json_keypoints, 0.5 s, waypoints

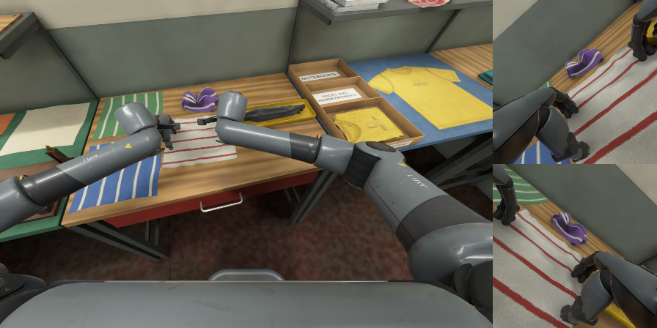R 629 72 797, 2 1 -100, 98 17 2, 55, tips 17 11 123, 27 82 125, 6 82 125, -13 40 67. L 593 277 797, 3 1 -100, -99 -16 -3, 57, tips 17 -10 123, 27 -83 125, 6 -84 124, -13 -40 66. Base. Head 0 55. Camera 121 0 1305, 58 0 -82, 0 -100 0
{"right": {"points": [626.8, 71.3, 916.8, 592.0, 66.0, 796.1, 665.5, 78.9, 797.4], "thumb": [16.5, 11.1, 123.4], "index": [26.8, 82.2, 124.7], "middle": [5.6, 82.2, 124.7], "ring": [-13.1, 40.4, 66.6]}, "left": {"points": [588.6, 275.8, 917.2, 554.6, 270.5, 796.0, 630.5, 282.8, 798.6], "thumb": [16.6, -9.9, 123.3], "index": [26.9, -83.0, 124.5], "middle": [5.6, -83.6, 124.3], "ring": [-13.1, -40.2, 66.5]}, "base": [0.0, 0.0, 0.000], "head": [-0.001, 0.959]}

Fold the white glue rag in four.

{"right": {"points": [621.6, 70.2, 913.8, 606.1, 68.1, 793.4, 643.0, 74.5, 794.3], "thumb": [17.7, 35.7, 120.3], "index": [25.4, 68.1, 123.7], "middle": [5.6, 68.8, 123.0], "ring": [-13.2, 40.5, 61.8]}, "left": {"points": [584.0, 275.8, 913.0, 569.0, 273.6, 792.4, 607.0, 279.7, 793.7], "thumb": [18.5, -35.7, 120.3], "index": [25.4, -68.4, 123.6], "middle": [5.6, -69.4, 123.1], "ring": [-13.2, -40.2, 61.7]}}
